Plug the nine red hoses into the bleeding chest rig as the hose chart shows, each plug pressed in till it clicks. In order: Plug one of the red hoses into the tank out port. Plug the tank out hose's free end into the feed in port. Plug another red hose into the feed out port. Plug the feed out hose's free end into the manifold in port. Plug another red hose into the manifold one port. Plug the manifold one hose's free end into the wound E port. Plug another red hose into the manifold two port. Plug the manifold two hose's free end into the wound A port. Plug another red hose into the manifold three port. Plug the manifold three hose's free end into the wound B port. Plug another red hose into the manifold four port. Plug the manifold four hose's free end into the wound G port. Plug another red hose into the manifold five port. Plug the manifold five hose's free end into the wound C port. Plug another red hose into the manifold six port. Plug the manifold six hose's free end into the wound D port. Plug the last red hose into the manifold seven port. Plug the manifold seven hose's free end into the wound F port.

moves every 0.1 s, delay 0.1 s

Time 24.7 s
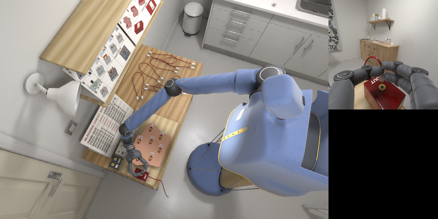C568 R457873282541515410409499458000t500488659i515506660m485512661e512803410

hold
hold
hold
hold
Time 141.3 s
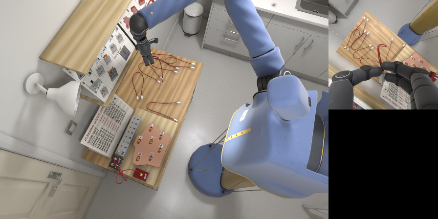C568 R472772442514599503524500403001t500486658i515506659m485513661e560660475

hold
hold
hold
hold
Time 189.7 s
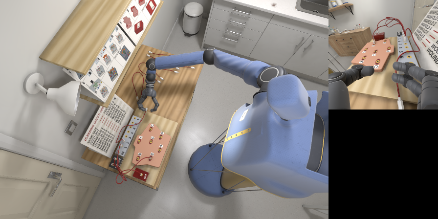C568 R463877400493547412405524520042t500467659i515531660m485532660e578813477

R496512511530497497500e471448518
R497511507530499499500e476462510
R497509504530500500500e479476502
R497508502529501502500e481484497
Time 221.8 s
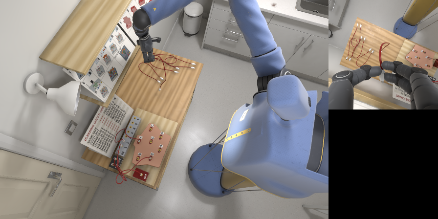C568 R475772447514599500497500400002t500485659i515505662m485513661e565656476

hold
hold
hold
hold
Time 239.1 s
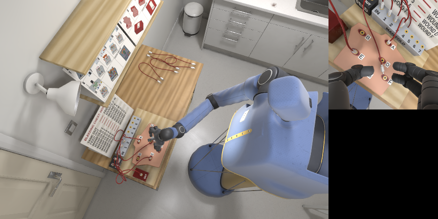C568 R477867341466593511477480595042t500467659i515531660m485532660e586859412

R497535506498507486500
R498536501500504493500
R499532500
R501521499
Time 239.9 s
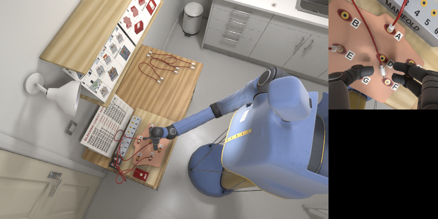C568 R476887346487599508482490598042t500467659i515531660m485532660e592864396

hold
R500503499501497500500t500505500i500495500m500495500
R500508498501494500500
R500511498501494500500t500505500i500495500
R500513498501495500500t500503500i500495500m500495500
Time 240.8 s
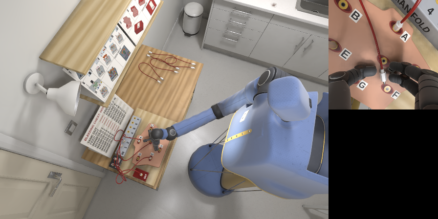C568 R475894346487599508474489596028t500473659i515523660m485524660e595865394

Ri500495500m500496500
Rt500503500i500495500m500496500
R500501500t500503500i500495500m500496500
Rt500504500i500495500m500496500
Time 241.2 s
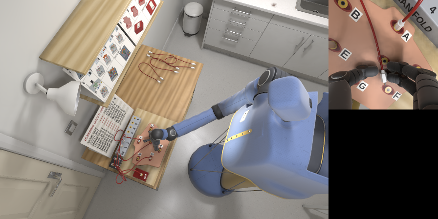C568 R475895345486599508474489596018t500477658i515517660m485519660e596866394

Rt500503501i500495500m500496500
Rt500503501i500495500m500496500
Rt500499501i500495500m500501500
Rt500501499i500499499m500499499
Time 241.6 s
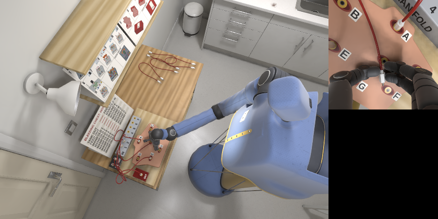C568 R475895346486599508474489596008t500482658i515510660m485515660e596866394

Ri500500499m500498499
Rt500503499i500500499m500496499
R501498499t500502500
R501496499i500499500
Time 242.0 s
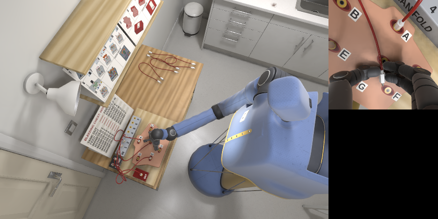C568 R475895346486599508474489596006t500483657i515508659m485514659e596866394

R500493499t500502500
R500491499t500502500i500499500
R501490498t500502500i500498500m500498500
R501491498t500503499m500497499
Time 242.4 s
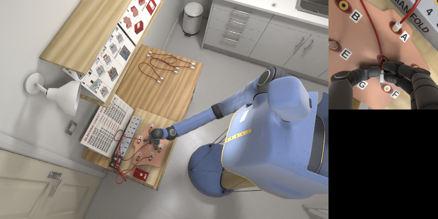C568 R475893346486599508474489596003t500484657i515508659m485512659e595865395

R500494499i500498499
Rt500504498i500497499m500496499
Rt500505498
Ri500497499m500495498
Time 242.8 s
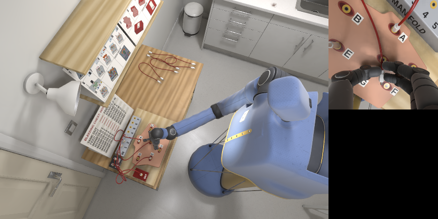C568 R475890346486599508474489596002t500485658i515506659m485512659e594865395

Ri500497499
R501498499
R501496499t500505497m500494498
R501492499
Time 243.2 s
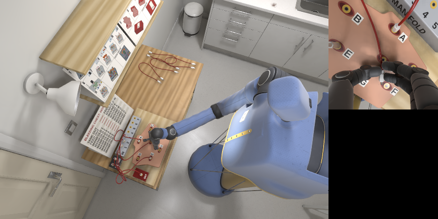C568 R475890346486599508474489596001t500485658i515505659m485512660e594865395

R500486499
R500479498500499501500
R499469497499498503500
R498465497499498507500
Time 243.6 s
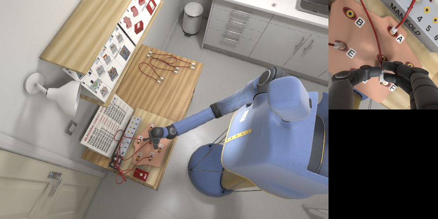C568 R475885346486599508473488596001t500485658i515505659m485512660e592864396

R498472497499496516500t500506497i500496498
R497480496498493523500t500507497i500495498m500493497
R497484495497492526500t500509495i500495497m500492496
R495486492497491527500t500510494i500494496m500491495
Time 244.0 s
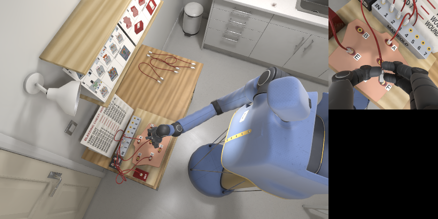C568 R473872345464593504470484594000t500485659i515505659m485511660e597864403

R493489491496490527500t500511494i500493496m500490495
R490490489496488526500t500512492i500492495m500489494e561513484
R489491486496487525500m500488494e562513473
R487493484495486524500t500513492i500492495e553508479
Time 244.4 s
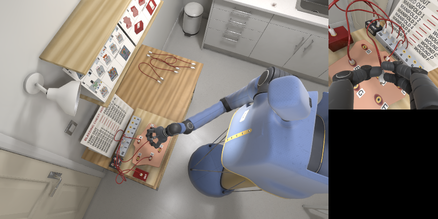C568 R470867342436576494464478591000t500486659i515504659m485511660e615867408

R486496483494483522500e534502496
R484499483493480519500e512497517
R484503482491478514500e490493532
R484507483489476509500
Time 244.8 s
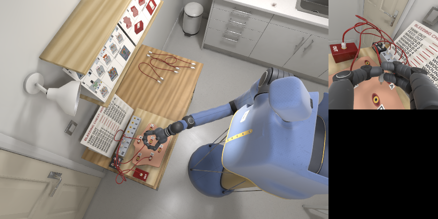C568 R462864333418549469451470582000t500486659i515504659m485511660e628869405

R487514486487475502500
R491520490484477496500
R496526496481482490500
R497530496482488487500
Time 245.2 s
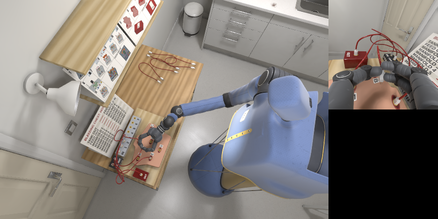C568 R456869326432536436428481566000t500486659i515504659m485511660e615864418

R488530483488493491500
R478526469495497497500
R476516465
R480506470
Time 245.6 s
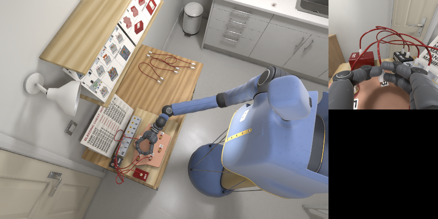C568 R452880321444530423419502559000t500486659i515504659m485511660e604864414

R488500481
R495499491
R498499496500500500500
hold
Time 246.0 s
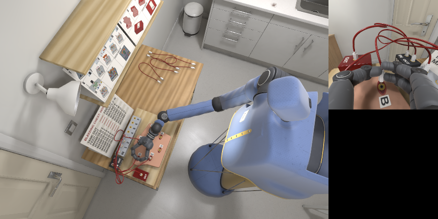C568 R445883311444530422419502559000t500486659i515504659m485511661e597864408

hold
hold
hold
R500499498
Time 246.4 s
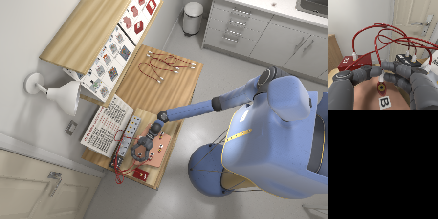C568 R444883310445530422419502558000t500486659i515504659m485511661e597863408

hold
R500500498
hold
hold
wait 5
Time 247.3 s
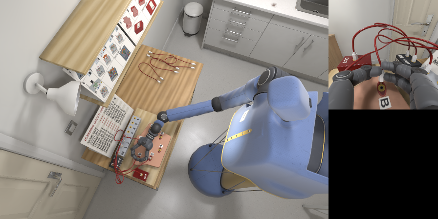C568 R444883310445530422419502558000t500486659i515504659m485511661e597863408

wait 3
R501499499
R502499501
R503500503
R503500504
R502501502
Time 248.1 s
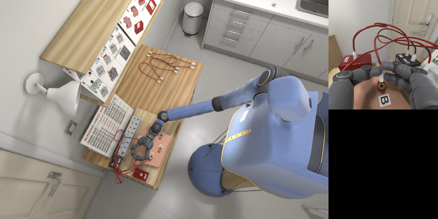C568 R445884311445530422419502559000t500486659i515503659m485511661e597863408

R500502499
R499503497
R499503496
R499503497
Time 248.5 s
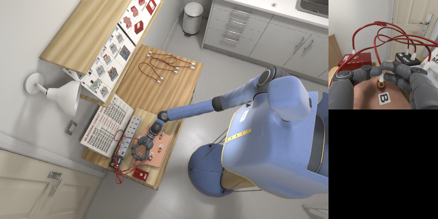C568 R445885311445530422419502559000t500486659i515503659m485511661e598864408

R499503497
R500503497
R500503497
R500499499
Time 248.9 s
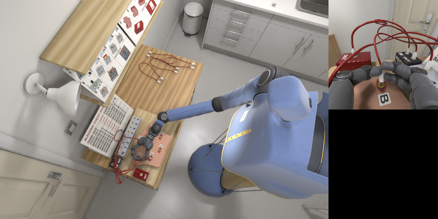C568 R444886311445530422419502559000t500486659i515503659m485512661e597864407

R501499499
hold
R500499498
hold
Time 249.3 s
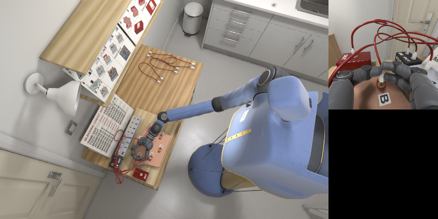C568 R444886311445530422419502559000t500486659i515503659m485511661e597864407

hold
hold
R501501499499500501500
R502504500497500502500
R503506502496500503500
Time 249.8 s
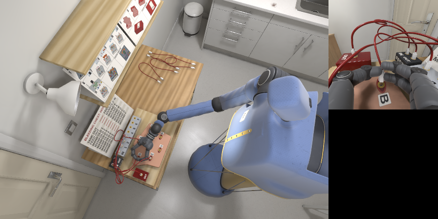C568 R444886311444529422419502559000t500486659i515503659m485511661e597864407

R504508502496500503500
R505510503496500503500
R505510503496500503500
R505510503497501502500
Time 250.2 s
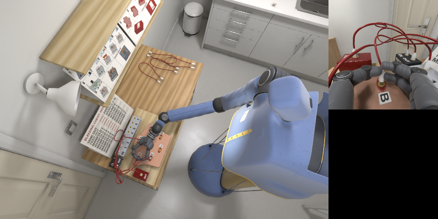C568 R445887311443521420419502558000t500486659i515503659m485512661e600864407

R504511503498501501500
R504511502498500501500
R504511502
R504512503499500500500
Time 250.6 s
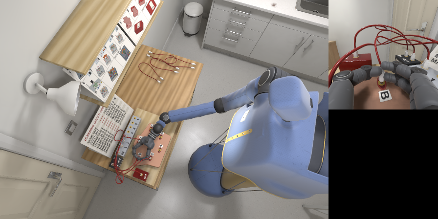C568 R446887312442516420419502559000t500486659i515503659m485512661e601865405

R504512503499500500500
R504512503500500500500
R504512503500500500500
hold
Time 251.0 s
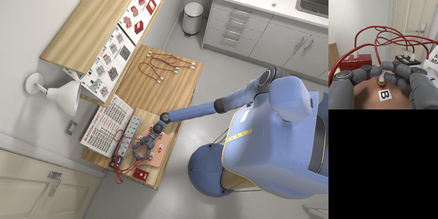C568 R446887312442513420419502559000t500486659i515503659m485512661e602865405

hold
hold
R504512503
R506513504
R506513505
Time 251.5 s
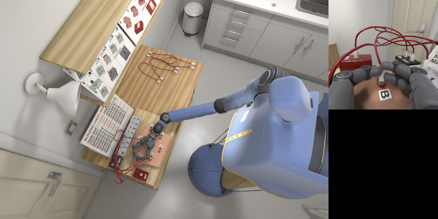C568 R446887313442512419419502559000t500486659i515503659m485512661e602865405

hold
R504509503
R504510503
R504511503
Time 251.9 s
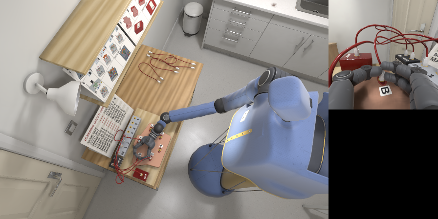C568 R447888313442512419419502559000t500486659i515503659m485512662e603865406

R504512503
R504513503
hold
R504513504
R505514504
hold
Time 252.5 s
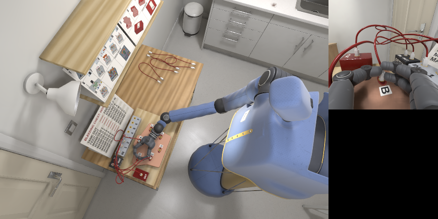C568 R447888313442512419419502559000t500486659i515503659m485512662e603865405

R505513505
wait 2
R501500499501500500500t500513492i500493496
Rt500506495i500501498m500494494
R501501500500500500500t500495500i500513501m500505497
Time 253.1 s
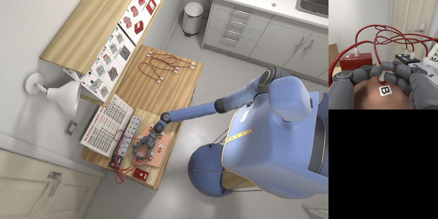C568 R447888313442512419419503559000t500486659i515503659m485512662e603866405

R501501501t500489500i500519501m500511498
R501502501t500488500i500518501m500512499
R501501500t500489500i500510501m500508501
R501498502501500500500t500492500m500503501
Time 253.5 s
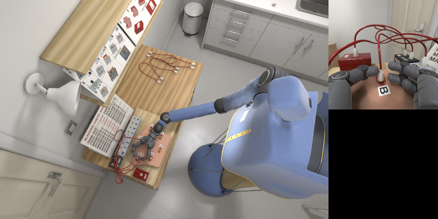C568 R446888314442512420419503559022t500478659i515522660m485522660e603866405

R501493505502502500500t500494500
R498484512504506499500
R496474516507510498500
R502465514510515497500t500500501
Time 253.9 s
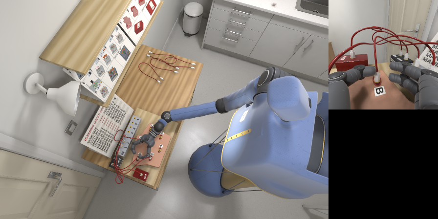C568 R445885317438515423422502563030t500472658i515523660m485524660e605866406

R509461511511519496500t500503500
R516459514511521494500t500504500
R519462520509521493500
R517470531507520492500e526504486
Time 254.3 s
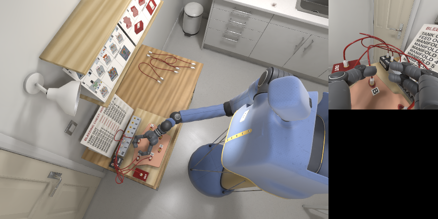C568 R449868325421532448443495582027t500474659i515524660m485524660e618869401

R514479542506520491500e519502491
R512486549504519490500e516502494
R511491551503518491500e512501495
R511495552502518491500e510501498
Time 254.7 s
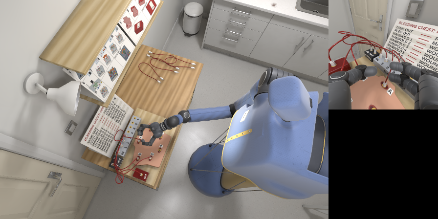C568 R454860343416545470464495593026t500475659i515524660m485524660e628870397

R511498553501517491500e507500502
R511502554500516491500e505499505
R511504555499516491500e503499507
R510506555499515492500e502499507
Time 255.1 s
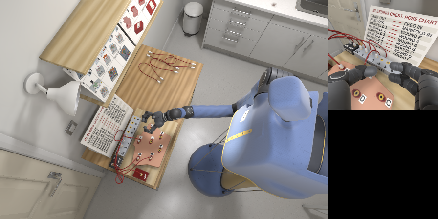C568 R460860370419558493490498600026t500475659i515524660m485524660e632870397

R510507556499515492500e500499506
R510509556499514491500e498499504
R510510555498514491500e496500500
R510511555497514492500e494501496
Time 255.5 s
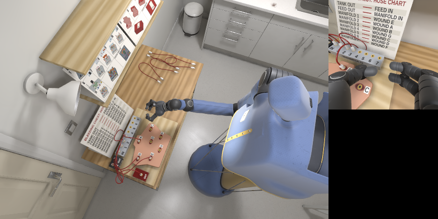C568 R464864395426567507511501599026t500475659i515524660m485524660e633870397

R510512556497514492500e492501494
R510512555498513492500
R509513555497513492500
R509514555497513491500
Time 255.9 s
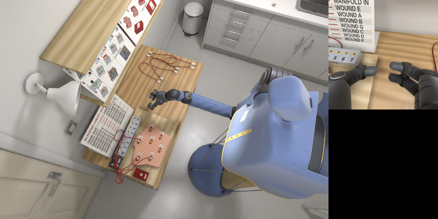C568 R469870420437576517530504595026t500475659i515524660m485524660e630871391

R510515555496513491500
R511516556496513491500
R511517555496513490500
R512516555496514489500
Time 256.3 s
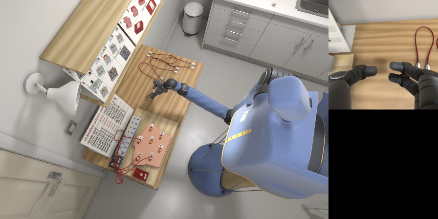C568 R474878444451585521548506588026t500475659i515524660m485524660e620871385

R512516554495513489500
R510517554494512489500
R508517553493511488500
R509516552491510486500
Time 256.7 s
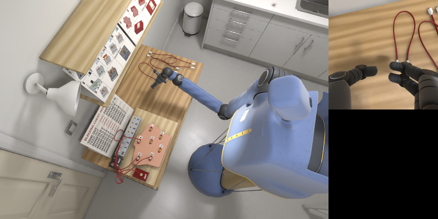C568 R479885466467592521562505578026t500475659i515524660m485524660e609869394

R511515548490510485500e460485533
R515516536491509487500e470487526
R517516521492507490500e483491517
R512512509495505495500
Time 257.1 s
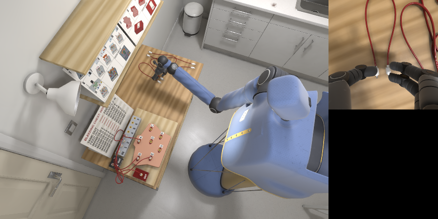C568 R484893486488599510574502568026t500475659i515524660m485524660e594863405

R506507502
R502503499500501499500
hold
hold
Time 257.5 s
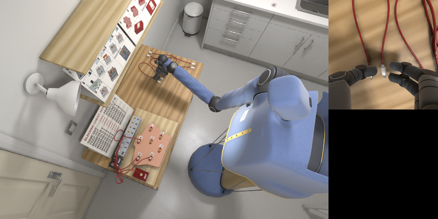C568 R487898488493600505577502564026t500475659i515524660m485524660e592862407

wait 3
R501498499
hold
hold
R500498499
R500499499501499500500
